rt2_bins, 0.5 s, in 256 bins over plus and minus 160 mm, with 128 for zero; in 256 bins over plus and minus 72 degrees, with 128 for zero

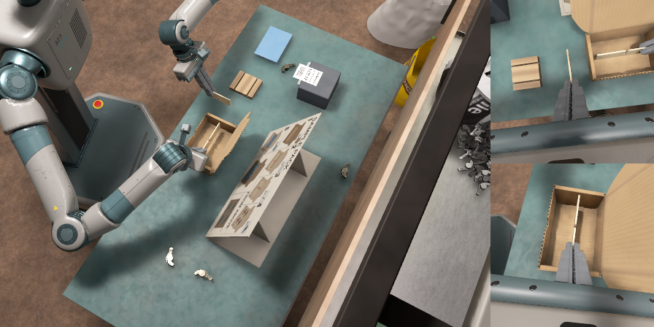R 577 -172 53, 13 53 -84, 97 -23 0, 2. L 555 23 104, 41 -10 -91, -24 -97 0, 2. Base. Camera 887 -830 1539, -10 40 -91, 97 25 1

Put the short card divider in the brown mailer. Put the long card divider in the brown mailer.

0 128 128 120 128 128 128 255 132 41 125 128 128 129 255 128 128 128
